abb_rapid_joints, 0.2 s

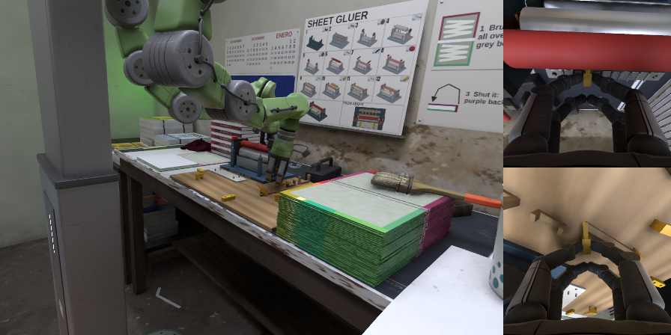R joints -13 -16 67 41 150 119 -60, 459 -62 891, -9 15 -98, -83 -56 -1, 7, tips 18 -12 146, 18 11 146, -18 6 144, -18 -6 144. L joints -13 13 23 74 137 112 67, 614 102 951, 33 3 -94, -3 100 2, 11, tips 18 14 145, 18 -14 145, -18 -8 144, -18 7 144. Torso joints 809. Base. Camera -251 -766 1185, 63 74 -25, 77 -64 5
T_ROB_R: MoveAbsJ [-13.2,-15.9,67.5,41.4,149.8,118.5,-59.9], vmax, fine, tool0;
T_ROB_R: g_MoveTo 6.6;
T_ROB_R: Set_thumb [18.2,-11.6,145.8];
T_ROB_R: Set_index [18.4,11.0,145.8];
T_ROB_R: Set_middle [-18.4,5.5,143.8];
T_ROB_R: Set_ring [-18.4,-5.5,143.9];
T_ROB_L: MoveAbsJ [-13.3,12.8,23.3,73.9,137.5,111.8,67.2], vmax, fine, tool0;
T_ROB_L: g_MoveTo 11.4;
T_ROB_L: Set_thumb [18.4,13.8,145.3];
T_ROB_L: Set_index [18.4,-13.5,145.4];
T_ROB_L: Set_middle [-18.4,-7.9,144.3];
T_ROB_L: Set_ring [-18.4,7.4,144.3];
Set_torso [808.7];
Set_base [0.0,0.0,0.0];

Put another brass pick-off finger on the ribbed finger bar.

T_ROB_R: g_MoveTo 0.0;
T_ROB_R: Set_thumb [18.2,1.3,140.7];
T_ROB_R: Set_index [18.4,-7.2,136.9];
T_ROB_R: Set_middle [-18.4,-6.7,137.4];
T_ROB_R: Set_ring [-18.4,6.7,137.4];
T_ROB_L: g_MoveTo 10.6;
T_ROB_L: Set_thumb [18.4,13.4,146.1];
T_ROB_L: Set_index [18.4,-13.3,145.3];
T_ROB_L: Set_middle [-18.4,-7.7,144.2];
T_ROB_L: Set_ring [-18.4,6.5,143.7];
Set_base [0.1,0.0,0.0];
